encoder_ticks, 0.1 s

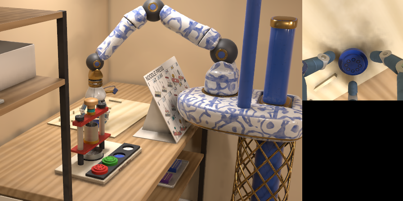R joints -1 57 25 86 -32 44 -67, 561 163 43, 0 -1 -100, -28 96 0, 68, tips 0 -42 147, 36 21 147, -36 21 146. Torso joints 594. Base. Camera -263 1782 725, 32 -90 -31, -94 -34 3
2034,2701,2337,3031,1686,2548,1289,68,0,-42,147,36,21,147,-36,21,146,594,0,0,2048

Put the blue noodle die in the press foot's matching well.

2027,2720,2328,3027,1677,2529,1295,62,0,-37,147,32,19,147,-32,18,146,594,0,0,2048
